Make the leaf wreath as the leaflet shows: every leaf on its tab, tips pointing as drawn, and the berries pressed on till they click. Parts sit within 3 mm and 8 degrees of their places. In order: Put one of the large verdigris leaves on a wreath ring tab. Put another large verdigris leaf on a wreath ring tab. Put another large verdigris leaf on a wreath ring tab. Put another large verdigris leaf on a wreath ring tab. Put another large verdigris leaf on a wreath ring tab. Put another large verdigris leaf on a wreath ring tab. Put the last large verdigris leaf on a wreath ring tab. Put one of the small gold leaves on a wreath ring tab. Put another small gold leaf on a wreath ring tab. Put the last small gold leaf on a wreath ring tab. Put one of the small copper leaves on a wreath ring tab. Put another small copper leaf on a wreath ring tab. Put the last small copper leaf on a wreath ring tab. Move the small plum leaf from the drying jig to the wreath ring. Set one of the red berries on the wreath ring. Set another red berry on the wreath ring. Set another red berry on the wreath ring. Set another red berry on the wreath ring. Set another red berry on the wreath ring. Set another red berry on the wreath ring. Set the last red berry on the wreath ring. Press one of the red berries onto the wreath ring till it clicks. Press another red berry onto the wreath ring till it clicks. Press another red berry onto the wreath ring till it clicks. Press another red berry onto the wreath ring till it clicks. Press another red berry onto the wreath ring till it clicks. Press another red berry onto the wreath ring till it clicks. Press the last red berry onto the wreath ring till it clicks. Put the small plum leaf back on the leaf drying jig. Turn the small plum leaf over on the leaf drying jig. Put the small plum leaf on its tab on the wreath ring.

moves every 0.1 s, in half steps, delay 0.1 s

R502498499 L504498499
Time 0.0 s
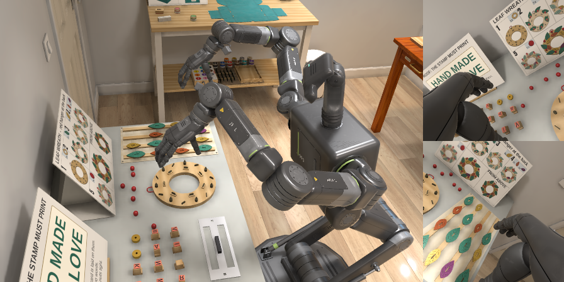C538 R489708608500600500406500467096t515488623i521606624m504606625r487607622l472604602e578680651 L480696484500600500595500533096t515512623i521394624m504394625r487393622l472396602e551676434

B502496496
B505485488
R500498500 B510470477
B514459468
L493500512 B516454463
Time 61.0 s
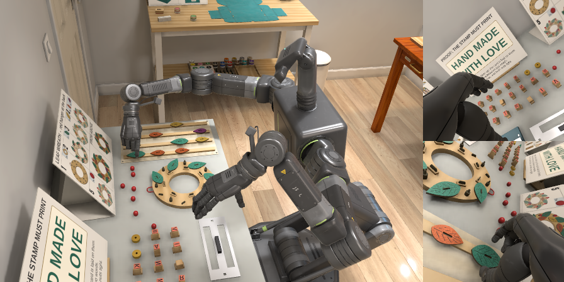C538 R433760563500600498511498401028t515517624i515577625m506543574r490541566l479539560e494716625 L510696435498600500598502518096t515512623i521394624m504394625r487393622l472396602e586700410

hold
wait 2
R502498501
R502498501t500502500i500498500
Rt500505500i500495500
Rt500505500
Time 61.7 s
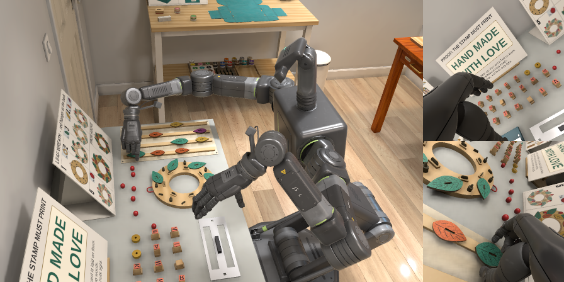C538 R433763563500600498511498401028t515517624i515577625m506543574r490541566l479539560e494718625 L510696435497600500598503518096t515512623i521394624m504394625r487393622l472396602e586700410

Rt500504500i500496500
Rt500504500i500496500
Rt500501500i500496500
Rt500503499r500500499l500500499
Rm500501498r500500498l500501498
R501496502t500505499i500496499m501500497r500500497
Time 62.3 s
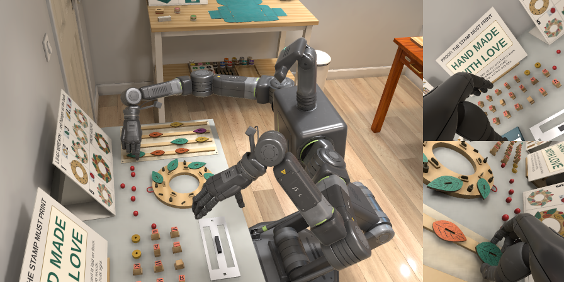C538 R433763563500600498511498401021t515522624i515572626m506543574r490541565l478539559e494718625 L510696435497600500598502518096t515512623i521394624m504394625r487393622l472396602e586700410

R502480501l501501498
R502460499m500500498r499500498l501500498
R507446490502502499500
R516448477502504499500e498470499
R530460452502508499500e501474502
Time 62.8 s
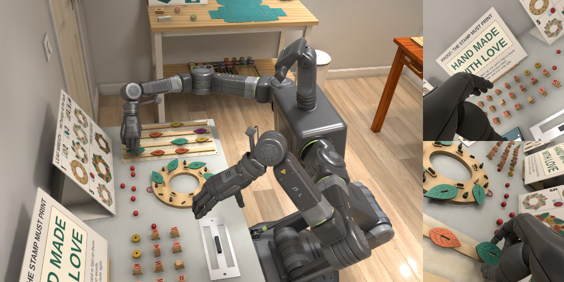C538 R434756562500600498510498400020t515522624i515572625m506544570r490540562l479540556e494715625 L510696435498600500598502518096t515512623i521394624m504394625r487393622l472396602e586700410

R539474433502514499500
R549488411502518499500
R555494401500520500500
R559498395500520500500e493488477
R561496393500520500500e491480467
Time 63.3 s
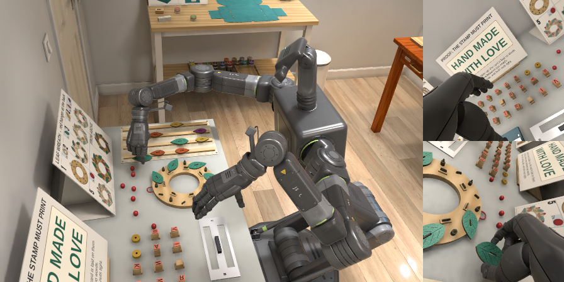C538 R444752542500600500497500400020t515522624i515572625m506544570r490540562l479540556e494711624 L510696435498600500598502518096t515512623i521394624m504394625r487393622l472396602e586700410

R559496395501520502500
R558500398500520500500
R555502403500520500500
R550510413502518499500e491482440
R539518433502514499500e496488449
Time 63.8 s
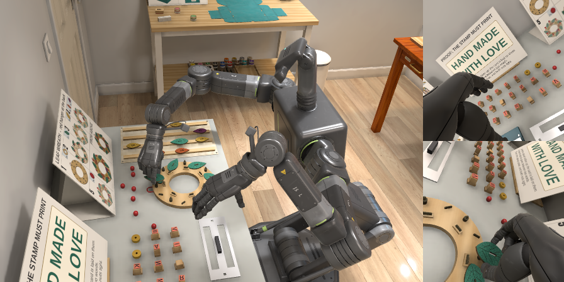C538 R458752517500600501480501402020t515522624i515572625m506544570r490540562l479540556e491707613 L510696435498600500598502518096t515512623i521394624m504394625r487393622l472396602e586700410

R527524455
R515528479500504500500
R505528496
R502518501
hold
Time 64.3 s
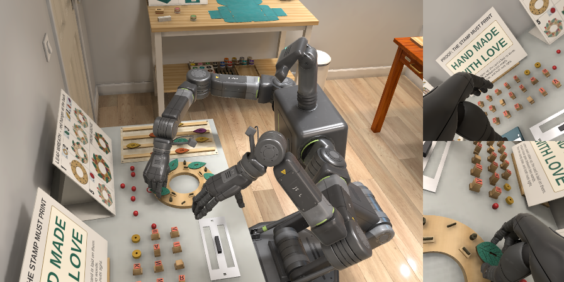C538 R463759509501600503475503403020t515522624i515572625m506544570r490540562l479540556e491707606 L510696435498600500598502518096t515512623i521394624m504394625r487393622l472396602e586699410

hold
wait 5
R501500502500498500500
R501502502
R502506501
R503508503498498501500
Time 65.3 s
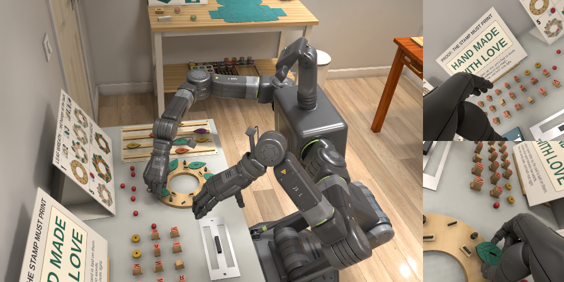C538 R463760509501600503476503403020t515522624i515572625m506544570r490540562l479540556e491708606 L510696435497600500598502518096t515512623i521394624m504394625r487393622l472396602e586699410

hold
hold
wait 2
Rt500502500i500498500
Rt499500500i500499500
Rt500499500i500501500
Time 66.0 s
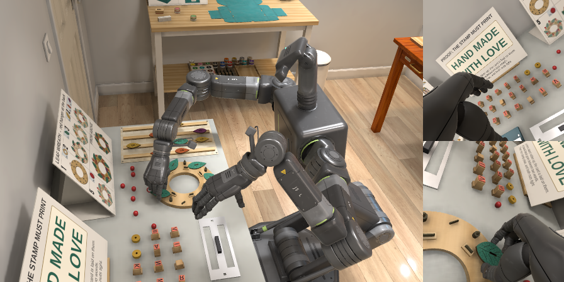C538 R463761509501600502477502403021t515522624i515572625m506544570r490540562l479540556e491709606 L510696435497600500598502518096t515512623i521394624m504394625r487393622l472396602e586699410

Rt500498500i500502500
Rt500498500i500503500
Rt500497500i500503500
Rt500497500i500503500m500500502r500500502l500500502
Rm500500503
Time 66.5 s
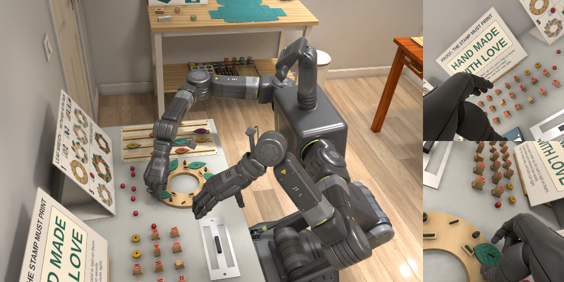C538 R463761509501600502477502403026t514519624i515576625m506544570r490540562l479540556e491709606 L510696435498600500598502518096t515512623i521394624m504394625r487393622l472396602e586699410

Rt501498500m500500503r500500502
Rm500500502r500500502l500500501
R501488502r500500502l500500501
R501472502m500500501
R503458510l501500501
R507456523498498501500
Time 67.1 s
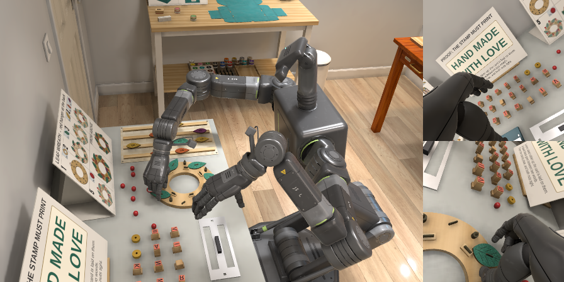C538 R463759509501600502477502403029t515516624i515577625m506543574r490540566l478540559e491708606 L510696435498600500598502518096t515512623i521394624m504394625r487393622l472396602e586699410

R510464549498494501500e505482546
R512474578498492501500
R515486602498490501500
R517492618498486501500
R520498627499484498500e535514608
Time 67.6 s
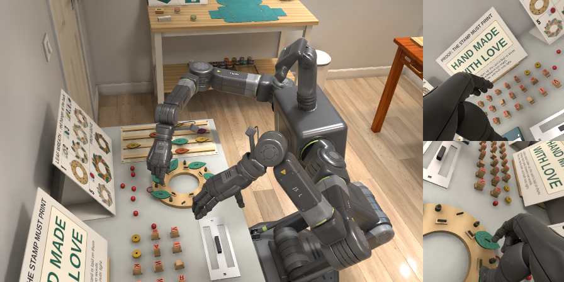C538 R465752522500600500481500402029t515516624i515577625m506543574r490540566l479540559e493705620 L510696435497600500598502518096t515512623i521394624m504394625r487393622l472396602e586700410

R523498629499484498500e546512608
R521498629500486500500e553512603
R520498627500486500500e560512599
R520502627499486498500e561516589
R521500629499484498500e569512586
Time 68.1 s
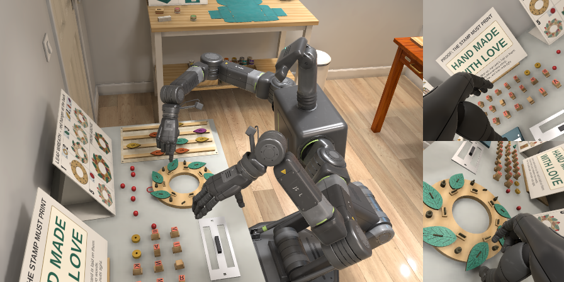C538 R469751553499600499494499400029t515516624i515577625m506543574r490540566l479540559e504708646 L510696435497600500598503518096t515512623i521394624m504394625r487393622l472396602e586700410

R519502624498484499500e567510574
R519504615498486499500
R515510594499490498500
R511512566500492500500
R507518538
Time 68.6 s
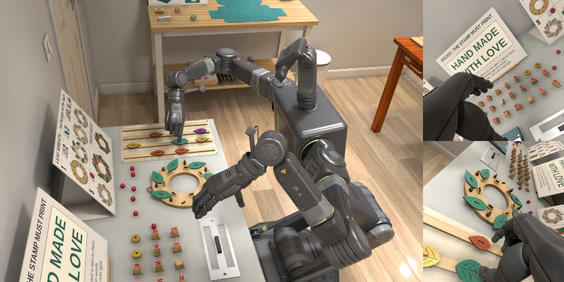C538 R474752581500600497505497400029t515516624i515577625m506543574r490540566l479540559e520711664 L510696435497600500598503518096t515512623i521394624m504394625r487393622l472396602e586700410

R503516518
R502514506
hold
hold
hold
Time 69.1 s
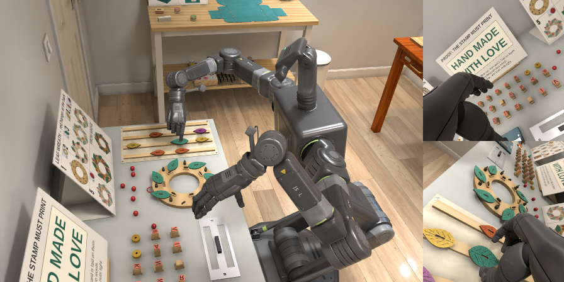C538 R474756586500600497507498400029t515516624i515577625m506543574r490540566l479540559e523712666 L510696435498600500598502518096t515512623i521394624m504394625r487393622l472396602e586700410

hold
hold
R502498499
hold
hold
R502498499
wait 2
R502514499
R502530499
R502536501
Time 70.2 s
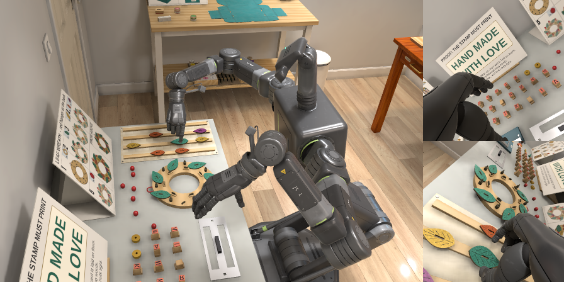C538 R474758586500600498507498400029t515516624i515577625m506543574r490540566l479540559e523713666 L510696435497600500598503518096t515512623i521394624m504394625r487393622l472396602e586700410

R502528501
R502516501
hold
hold
hold
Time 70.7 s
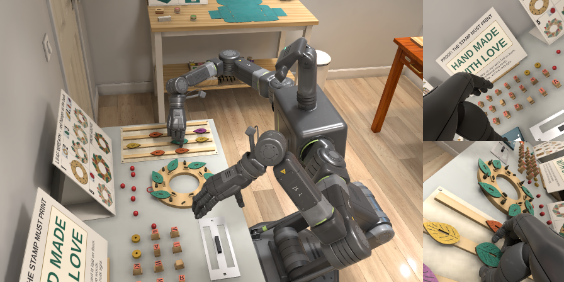C538 R474763586500600498507498400029t515516624i515577625m506543574r490540566l479540559e523715666 L510696435498600500598502518096t515512623i521394624m504394625r487393622l472396602e586700410

Rt500505500i500495500
hold
Ri500495500
Rt500504500i500495500
Ri500495500
Rt500501500i500498500
Rt500502499i501496499m500500498r500500498l500500499
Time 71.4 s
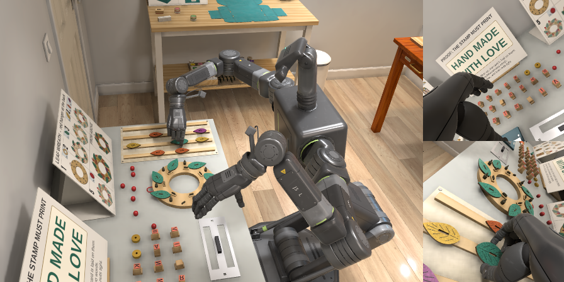C538 R474763586500600498507498400021t515521624i515572626m506543574r490540566l479540559e523715666 L510696435498600500598502518096t515512623i521394624m504394625r487393622l472396602e586700410

Rm500500497r500500497l500500498
R502486499t500505499i500495499m500500497l500500497
R502468499m500500497r500501498
R502450491502498499500r500501498
R504446476502494499500e482478487
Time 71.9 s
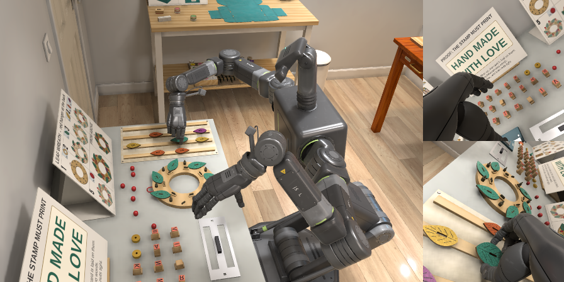C538 R474760586500600498507498400021t515521624i515571625m506543570r490541563l479540556e523714666 L510696435498600500598502518096t515512623i521394624m504394625r487393622l472396602e586700410

R506454448502490499500
R510468418502484499500
R513484392502478499500
R515490371500474500500e421494413
R515496363500474500500e421494400
